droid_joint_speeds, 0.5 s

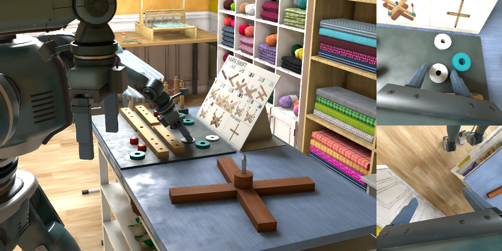R joints -8 126 29 110 -50 93 -147, 353 -326 360, 0 0 -100, 0 100 0, 110. L joints 89 109 -118 108 -122 32 38, 340 583 32, 53 20 -82, 35 -94 0, 57. Torso joints 398. Base. Camera 614 -1028 634, -16 93 -33, 99 17 0

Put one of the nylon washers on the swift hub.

[0.00, 0.00, 0.00, 0.00, 0.00, 0.00, 0.00, 0.00, 0.00, -0.02, -0.04, -0.02, -0.04, -0.04, 0.05, 0.84, 0.000, 0.000, 0.000, 0.000]
